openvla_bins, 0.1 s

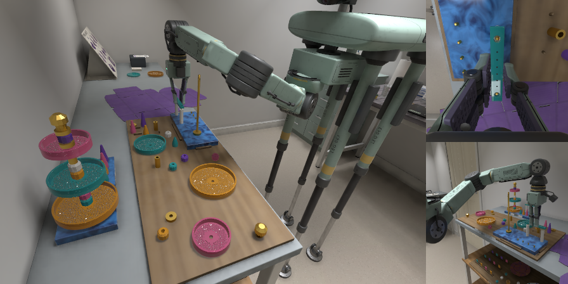R -139 -175 877, -6 85 53, -92 15 -35, 15. Base. Camera 450, 7 -84 -53

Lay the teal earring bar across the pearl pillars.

128 129 129 128 128 128 14 128 128 128
